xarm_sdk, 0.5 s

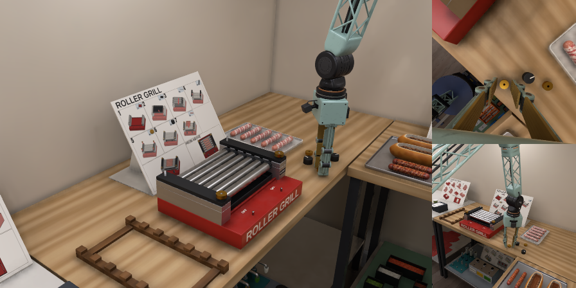R 665 -189 29, -1 0 -100, 61 -79 -1, 43. Base. Camera 195 1043 688, 54 -73 -42, -80 -60 1
arm.set_servo_cartesian([665.4, -188.7, 28.9, -179.7, 0.2, 37.4])
arm.set_gripper_position(206)
base.move(0.0, 0.0, 0.0)

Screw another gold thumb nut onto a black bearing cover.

arm.set_servo_cartesian([665.2, -188.8, 28.0, -180.1, -0.2, 37.4])
arm.set_gripper_position(13)
